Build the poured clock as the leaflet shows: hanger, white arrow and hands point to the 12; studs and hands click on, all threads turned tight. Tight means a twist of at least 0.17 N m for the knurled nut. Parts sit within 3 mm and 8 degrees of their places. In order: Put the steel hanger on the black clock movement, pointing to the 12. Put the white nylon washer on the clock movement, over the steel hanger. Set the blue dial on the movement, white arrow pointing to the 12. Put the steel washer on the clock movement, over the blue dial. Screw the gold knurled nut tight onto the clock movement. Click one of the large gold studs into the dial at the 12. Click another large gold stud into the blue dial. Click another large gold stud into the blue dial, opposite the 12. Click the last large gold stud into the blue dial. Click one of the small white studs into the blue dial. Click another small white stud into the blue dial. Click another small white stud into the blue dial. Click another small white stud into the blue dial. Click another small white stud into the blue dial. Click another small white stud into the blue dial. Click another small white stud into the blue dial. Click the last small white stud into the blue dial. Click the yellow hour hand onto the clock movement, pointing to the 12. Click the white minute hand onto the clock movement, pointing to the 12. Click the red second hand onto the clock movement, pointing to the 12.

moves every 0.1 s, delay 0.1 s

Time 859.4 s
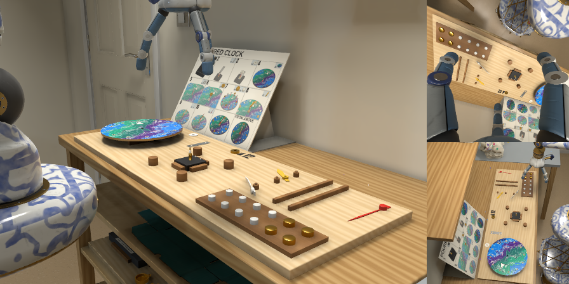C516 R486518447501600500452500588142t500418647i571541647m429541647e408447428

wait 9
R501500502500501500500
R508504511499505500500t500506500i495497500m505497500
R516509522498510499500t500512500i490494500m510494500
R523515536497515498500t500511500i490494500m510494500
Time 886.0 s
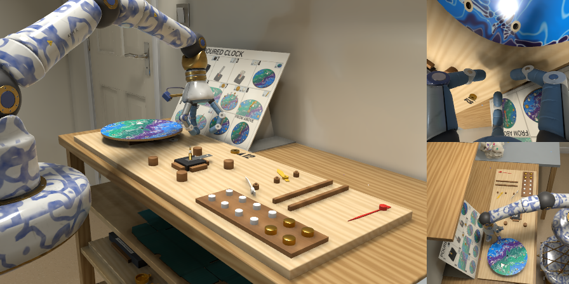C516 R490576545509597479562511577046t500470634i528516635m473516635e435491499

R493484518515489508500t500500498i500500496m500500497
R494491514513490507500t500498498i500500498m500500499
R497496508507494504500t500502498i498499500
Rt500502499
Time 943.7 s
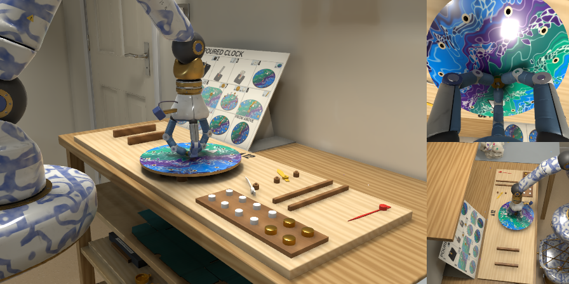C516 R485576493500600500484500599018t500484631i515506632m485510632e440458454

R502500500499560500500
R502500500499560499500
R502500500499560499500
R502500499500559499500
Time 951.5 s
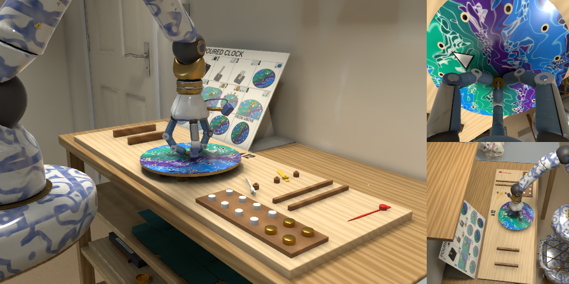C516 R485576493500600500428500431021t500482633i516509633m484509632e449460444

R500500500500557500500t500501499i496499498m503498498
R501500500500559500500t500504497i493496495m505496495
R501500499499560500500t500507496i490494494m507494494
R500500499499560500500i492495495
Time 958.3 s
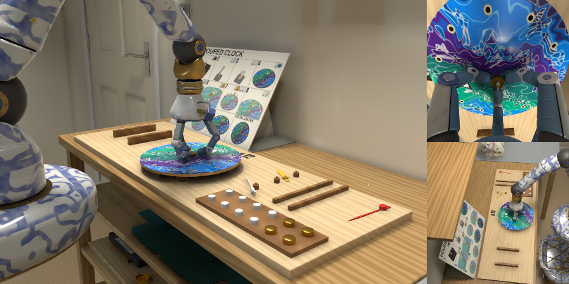C516 R485576493500600500401500486030t500477633i520511633m481511632e443459451

R500500500501445500500e513503485
R500500500500465500500
R500500500500487500500
hold
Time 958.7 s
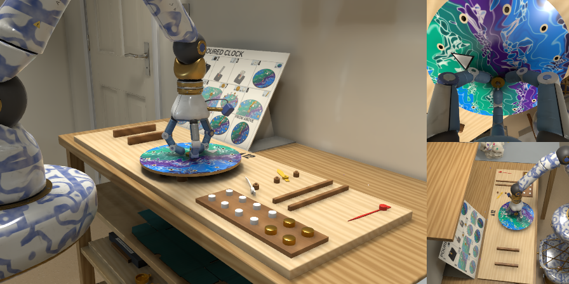C516 R486576493500600500429500429030t500477633i520511633m481511632e448460446

hold
R500502500t500498500i502502500m497501501e504502497
R500504500500501500500t500497500m497502501e506503496
R500503499500505500500e505503496
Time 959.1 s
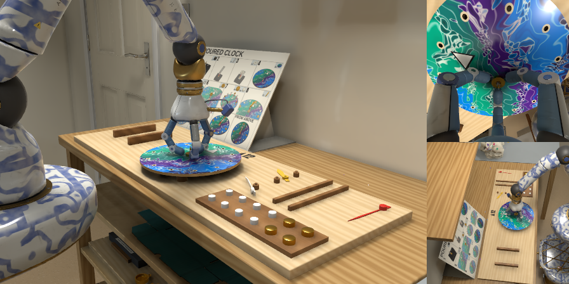C516 R485577493500600500429500429032t500476633i521512633m480512633e448460446

R500501500500509500500m498501500
R500501500500512500500t500499500i501501500
R500501500500511500500
R500498500500507500500i501501500
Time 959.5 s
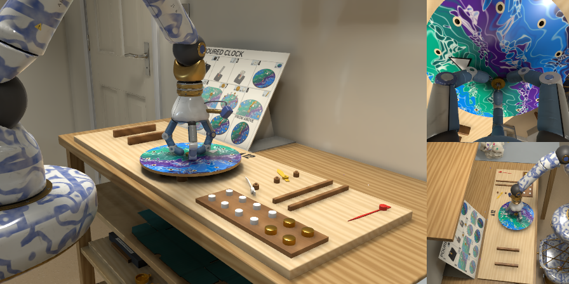C516 R485577493500600500421500439035t500474632i522513632m478513632e449461445

R500496500
hold
hold
hold
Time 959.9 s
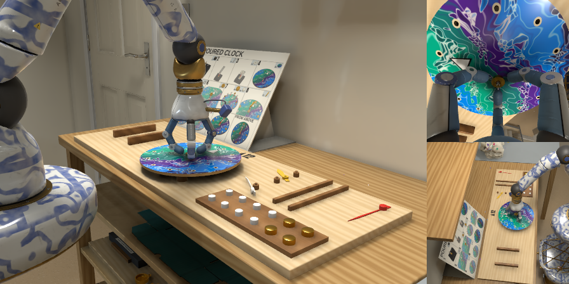C516 R485576493500600500418500442036t500474633i523513632m477513633e448460445

Rt500501500m501500500
R500499500t500503499i497498498m504498498
Rt500502500i498499500m502499500
Ri498499499m502499499
Rt500503499i496497498m504498498
Rt500499500i500500501m501500500
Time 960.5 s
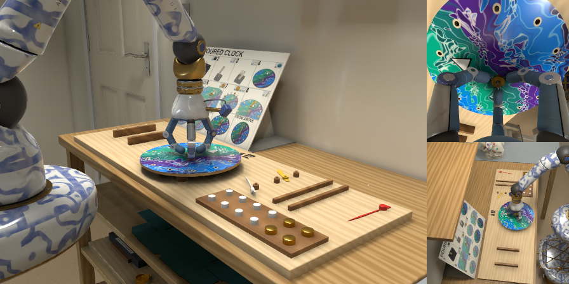C516 R485576493500600500418500442031t500476632i521512632m480512632e448460445

Rt500502499i497498499m503498499
Rt500500501i501500502m499501502
R500500500500495500500t500502500i498499500m501499500
R500500500500486500500t500500501i501501501m498501501e507502494
R500500499500485500500
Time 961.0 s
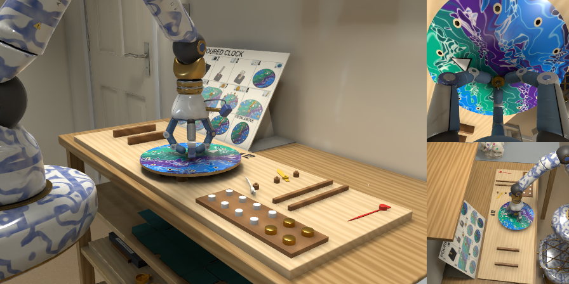C516 R485576493500600500420500440028t500478632i519511632m482511632e448460445

R500500499500491500500
hold
hold
hold
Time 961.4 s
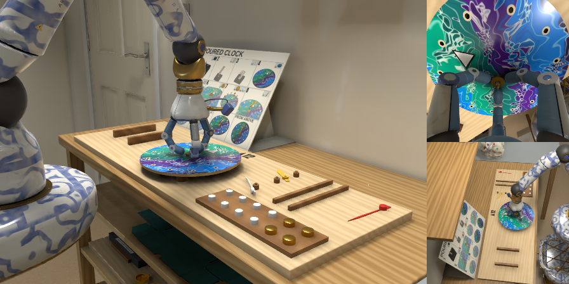C516 R485576493500600500429500429029t500478633i519511632m481511632e450461443

Rt500505500i496498500m504498500
R501500501e505502495
Rt500505500i496498500m504498500
Rt500504500i496497500m504497500
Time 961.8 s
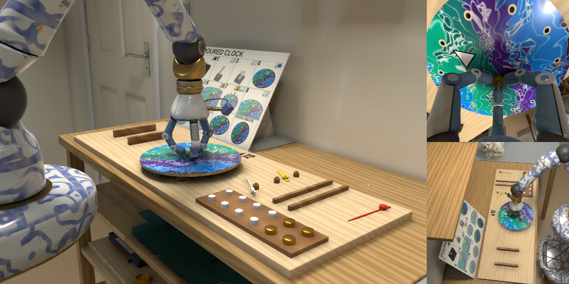C516 R486576493500600500429500429022t500482633i516510632m483510632e451461442

Ri496497500m504497500
Rt500500499i498499499m501499499
Rt500502498i496498497m504498497
hold
Rt500502498
hold
